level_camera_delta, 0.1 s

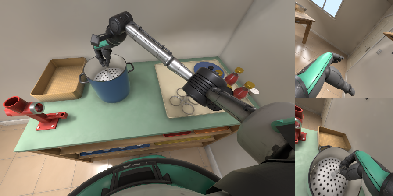R -194 340 433, -8 100 -3, -86 -5 51, 0, tips 14 41 124, 25 55 127, 6 49 123, -10 42 56, -22 42 51. L -647 288 59, -59 33 74, 78 1 63, 96, tips 15 12 123, 21 -106 124, 4 -106 125, -13 -107 122, -28 -104 102. Base. Camera 543, 1 82 57, 100 -1 0

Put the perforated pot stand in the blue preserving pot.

R500547499500500500501t502510496i497490497m500499499r500500500l501499500 L500500500 B500500500
